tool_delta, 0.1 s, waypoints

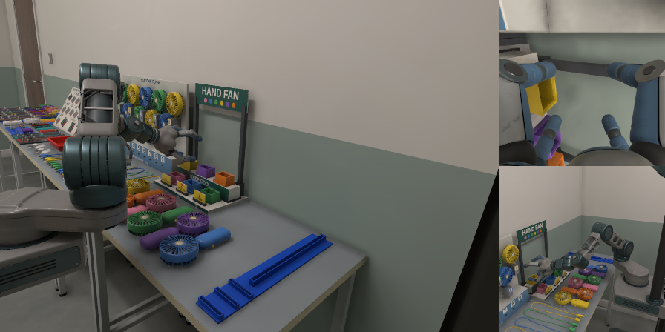R -222 307 1198, 65 35 68, 68 -67 -31, 98, tips 0 -59 157, 58 0 157, 0 58 157, -59 0 157. Base. Camera 464, 2 30 95, 100 -7 0

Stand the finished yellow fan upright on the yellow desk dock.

R500500497500500500499t500500500i500500500m500500500r500500500 B469500508
